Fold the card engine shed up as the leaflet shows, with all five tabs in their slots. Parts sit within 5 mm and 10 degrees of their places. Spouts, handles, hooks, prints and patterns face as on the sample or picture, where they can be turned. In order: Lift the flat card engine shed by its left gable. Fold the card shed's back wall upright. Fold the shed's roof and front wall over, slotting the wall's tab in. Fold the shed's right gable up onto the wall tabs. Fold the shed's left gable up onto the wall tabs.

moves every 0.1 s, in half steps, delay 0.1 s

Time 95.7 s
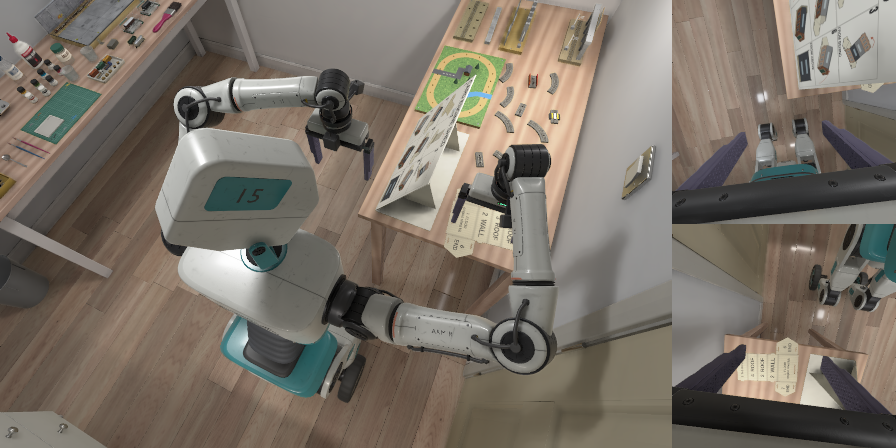C564 R568703343500600500410500543128e561660273 L486699389500600500590500457128e412644396

hold
R500496500 L500496500
R500486500e500486500 L500486500e500486500
R500470500e500470500 L500470500e500468500
R500458500e500458500 L500458500e500458500
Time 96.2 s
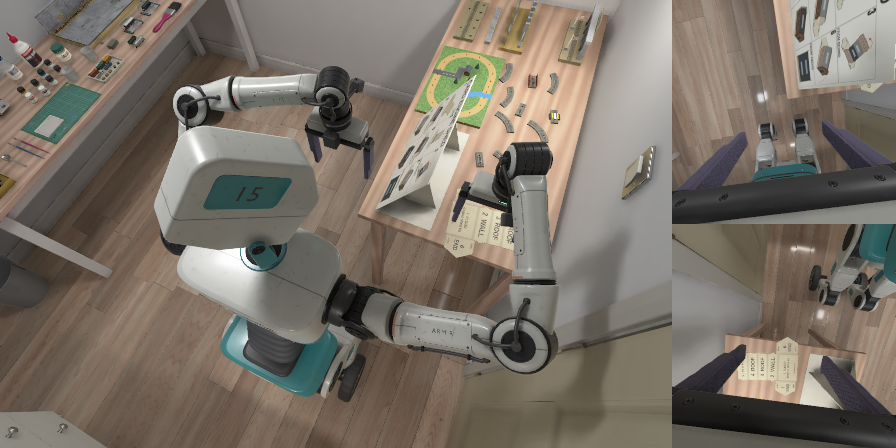C564 R568701343500600500410500543128e560659273 L486696389500600500590500457128e412643396

R500450500e497454501 L500450500e501456498
R500452500e497454501 L500452500e501458498
R500458500e500458500 L500458500e500460500
R500458500e500460500 L500458500e500460500
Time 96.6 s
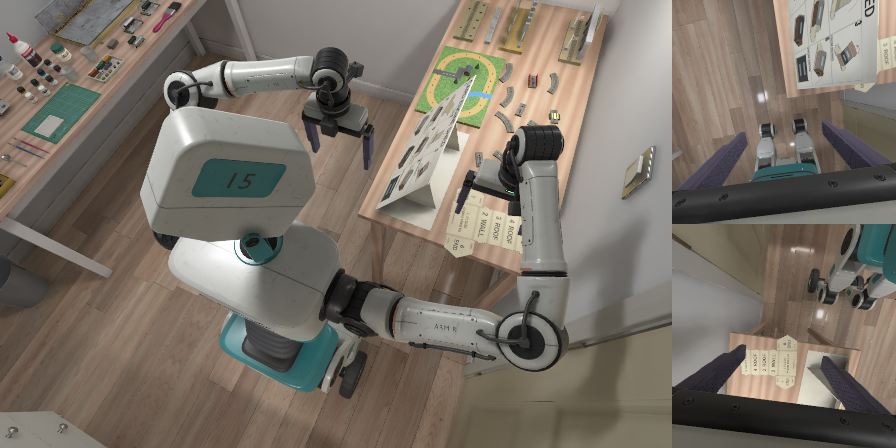C564 R568690343500600500410500543128e560649273 L486686389500600500590500457128e413634396

R500460500e500460500 L500460500e500460500
R500462500e500462500 L500462500e500460500
R500462500e500462500 L500462500e500460500
R500462500e500462500 L500462500e500460500
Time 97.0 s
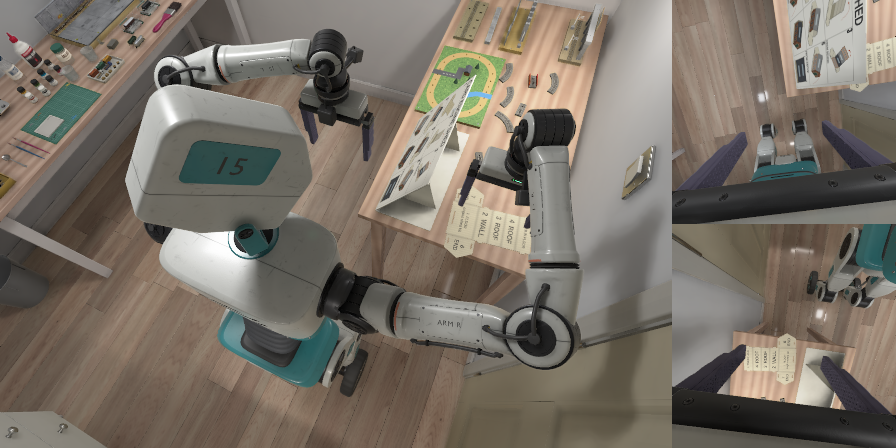C564 R568681343500600500410500543128e560640273 L486677389500600500590500457128e413625396

R500462500e500460500 L500462500e500460500
R500464500e501462498 L500464500e499462502
R500472500e504468497 L500472500e498464504
R500486500e504482497 L500486500e498478504
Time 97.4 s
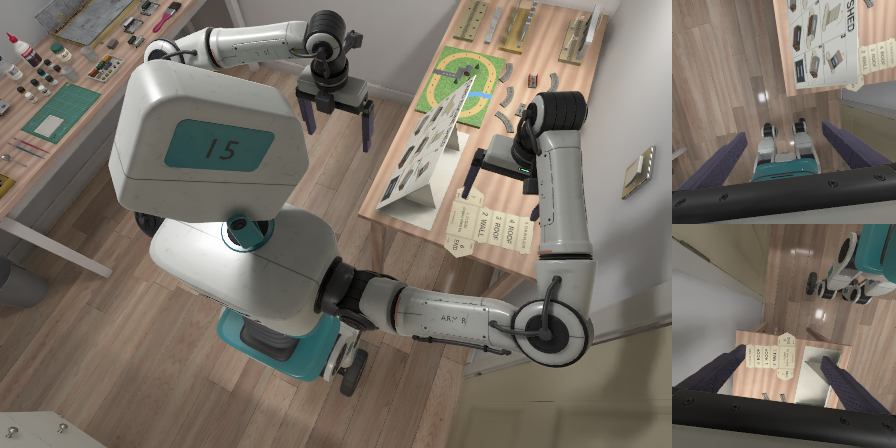C564 R568673343500600500410500543128e560631273 L486668388500600500590500457128e413616396

hold
hold
hold
hold
R488504501499504502500 L489498504500498500476
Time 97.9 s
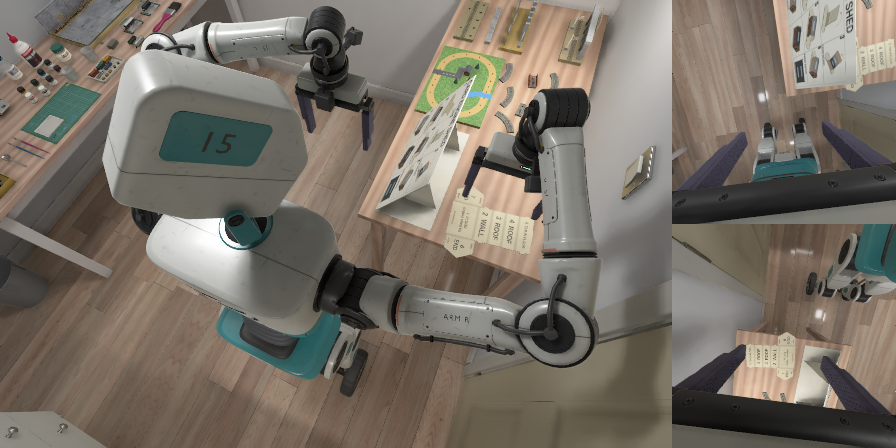C564 R568672343500600500410500543128e561629273 L486668389500600500590500457128e412613396

R474510503501510503500 L474500511500494500500
R453520505502518505500 L451500522500486500500
R431528508502526510500 L429500529500480500500
R412534509501534512500 L409500537500476500500e410496517
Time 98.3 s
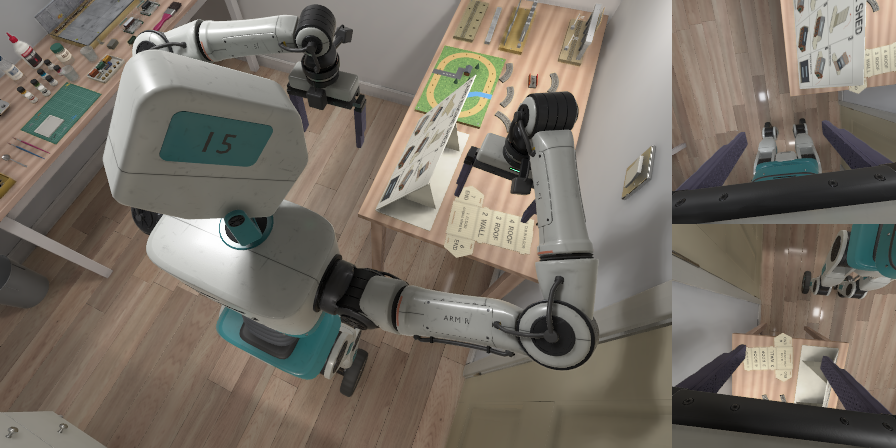C564 R562675344498600501413498550128e561630272 L480668391500600500593500462124e406613399

R402538513502538514500 L398502542499474502500e399498514
R399540514503538515500 L395500543499472502500e398506511
R400540512502538514500 L398502542499472502500e402514507
R410536510502536514500 L407502538499476502500e412516500
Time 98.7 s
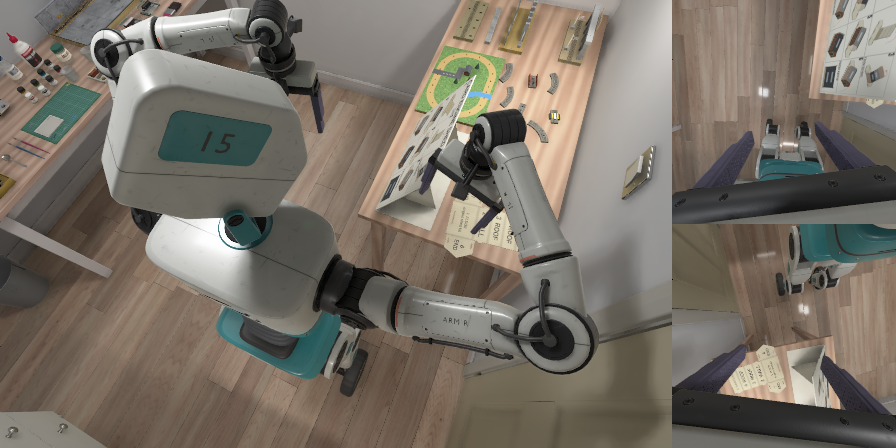C564 R542683346489599504431490571128e560629271 L459668400501600500598499481104e384613402

R421530509503530513500 L421500532501478503500
R445522508503520508500 L446500522502484501500
R469512504502512505500 L467500512500492500500
R486504502500506504500 L483500507499496502500
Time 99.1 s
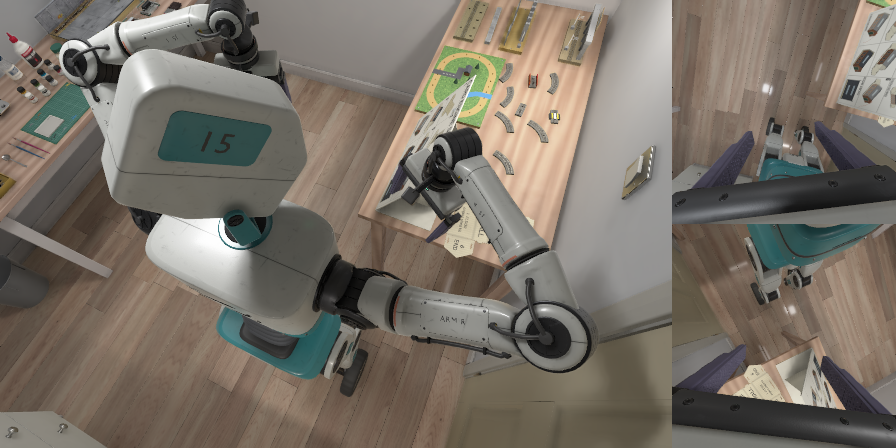C564 R525690348483598508450484585128e559627271 L442668407501600500600499498104e368617402

hold
R502500501
hold
hold
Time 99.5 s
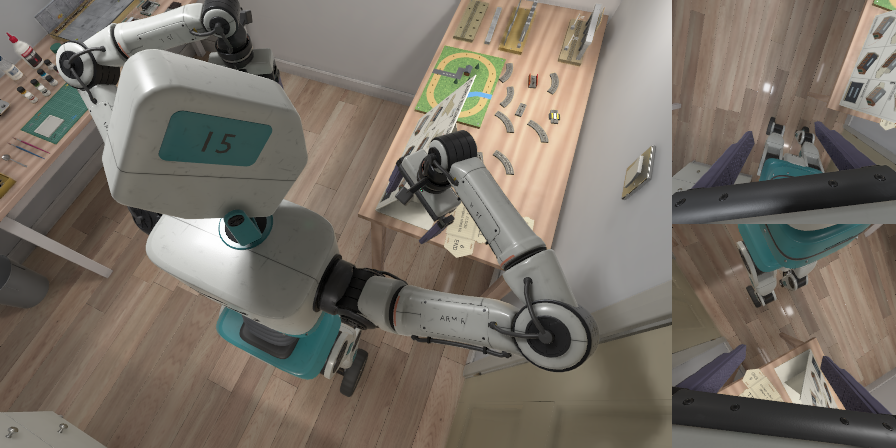C564 R523691349481598509452483586128e558626271 L439668408500600500600500499104e366617402

B501500496
B502500490
B504500482
B505500475
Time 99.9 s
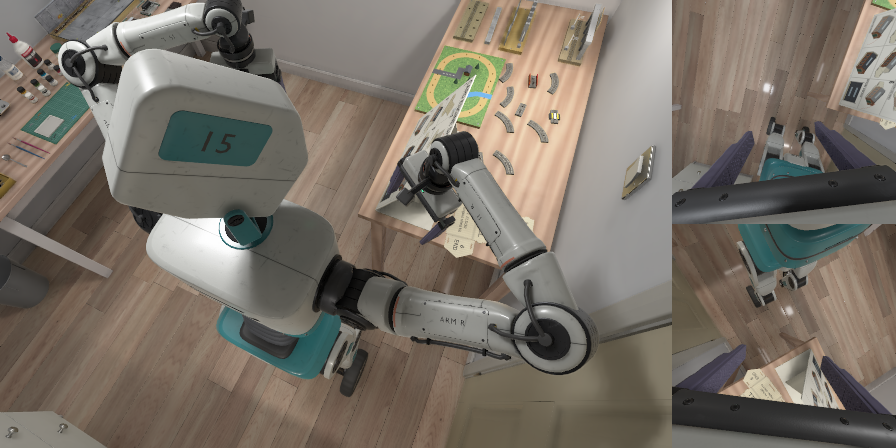C564 R524691348481598509453483587128e558626270 L441668408500600500600500498104e368617403

L503500499 B507500467
B508500461
B509499455
R501500498 B510499449
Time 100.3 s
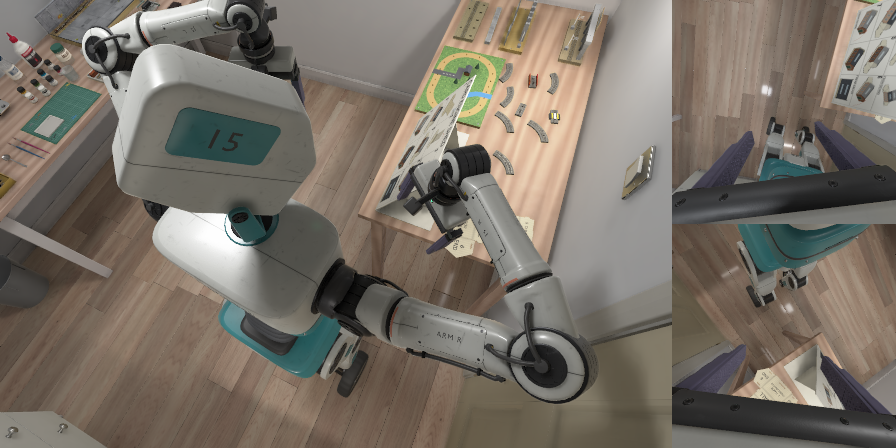C564 R528691342482598511462483591128e555627261 L452668410500600500599500488104e379617412

B512499442
L502500501 B513500437
B514500433
B514499430
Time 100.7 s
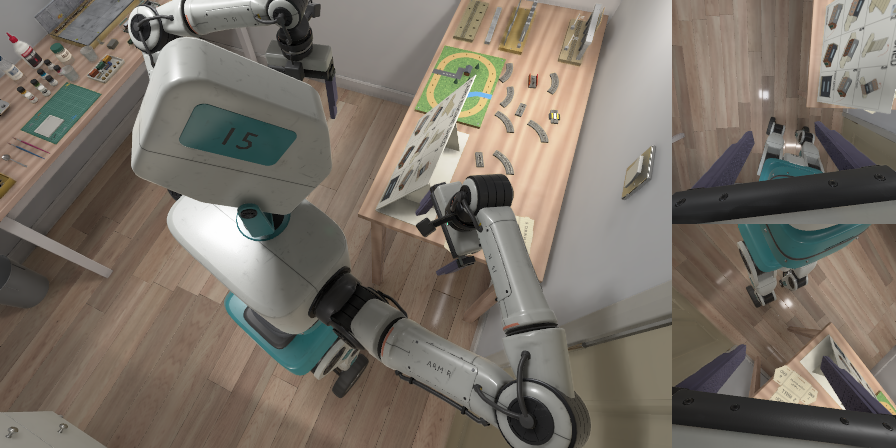C564 R535691329484598514479483596128e548627245 L472668410500600500596500471104e400617425

B515498426
B516499423
B516499421
R500500500 B516499419
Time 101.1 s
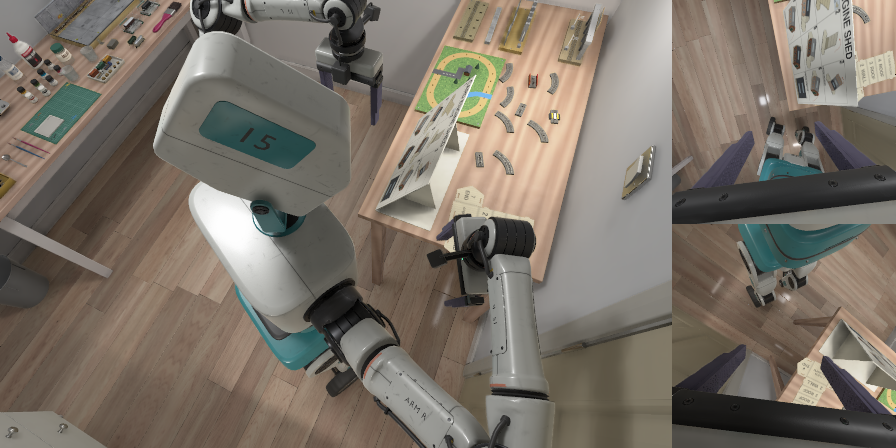C564 R541691312488598517501483599128e534627227 L498668405500600500587500450104e431617436

B516499418
B517499418
B517498419
B516498420
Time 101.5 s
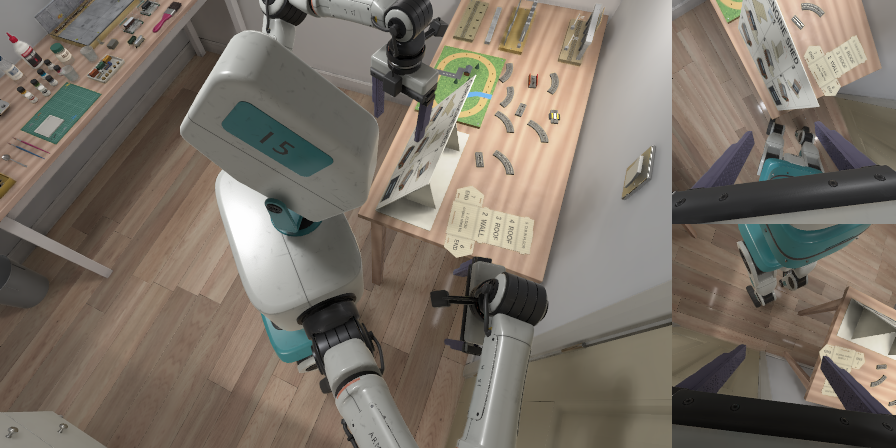C564 R542691292493598519526483595128e514627212 L523668393500600500571500430104e467617440

B516499421
B516499424
B515499427
B514499431
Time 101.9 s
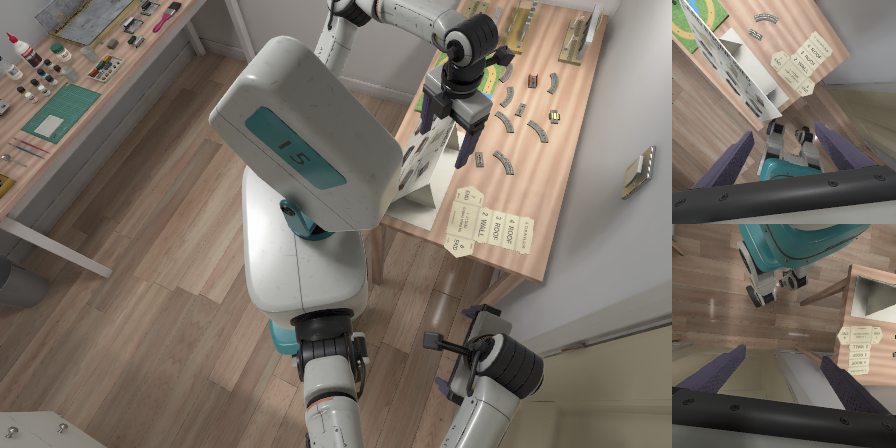C564 R539691273497598521548483586128e492627202 L545668375500600500552500415104e502617434

B513499436
B512499441
B511500445
B510500451
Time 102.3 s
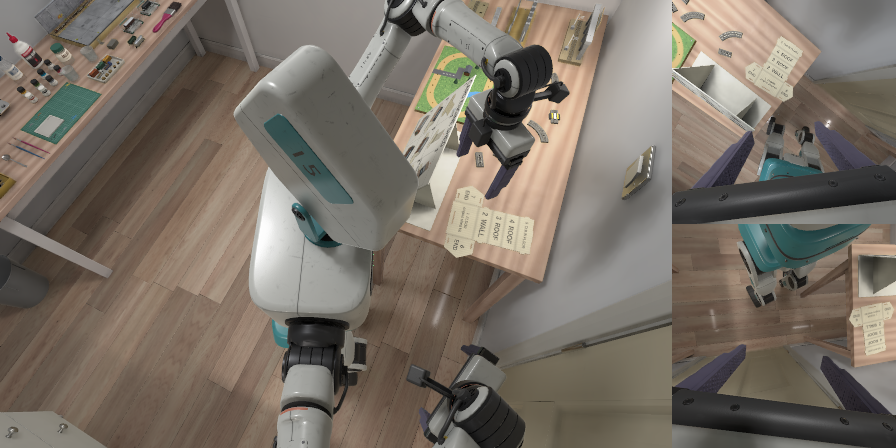C564 R533691258502598521564483575128e472627198 L559668357500600500534500406104e529617424

B508500458
B507500464
R500500503 B506500471
B505500478
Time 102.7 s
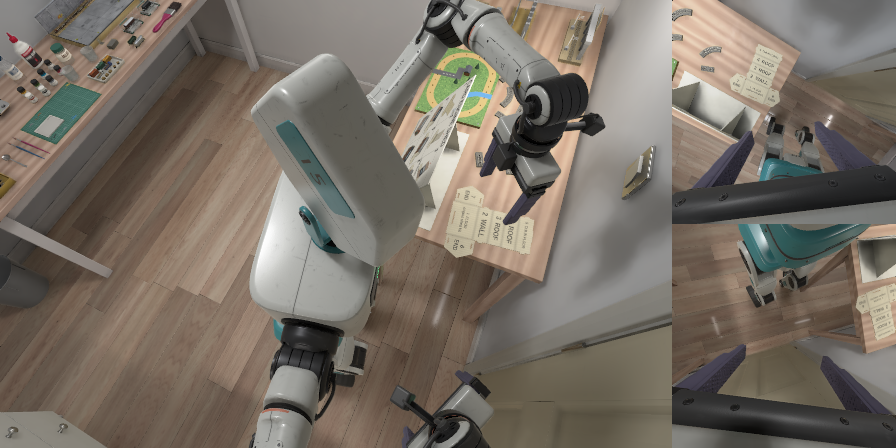C564 R527691250504598520574483565128e459627198 L567668344500600500521500402104e545617414

L500500503 B503500485
R500500500 B501500493
hold
hold
